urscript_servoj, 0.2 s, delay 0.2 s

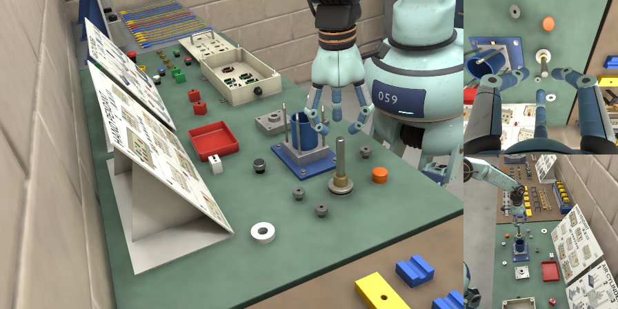R joints -10 25 101 -1 48 -26, 487 82 154, 0 0 -100, 81 59 0, 42, tips 0 -30 147, 25 14 147, -24 14 147. Torso joints 313. Base. Camera 1046 455 546, -52 -65 -55, -71 69 -15
servoj([-0.1664, 0.4434, 1.7701, -0.0174, 0.8456, -0.4569])
rq_move(180)
set_thumb([0.000, -0.030, 0.147])
set_index([0.025, 0.014, 0.147])
set_middle([-0.024, 0.014, 0.147])
set_torso([0.313])
set_base([0.000, 0.000, 0.0000])

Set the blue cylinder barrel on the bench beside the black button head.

servoj([-0.1021, 0.3790, 1.8255, -0.0109, 0.8564, -0.5249])
rq_move(132)
set_thumb([0.000, -0.042, 0.147])
set_index([0.036, 0.021, 0.147])
set_middle([-0.036, 0.020, 0.147])
set_base([0.000, 0.000, -0.0003])
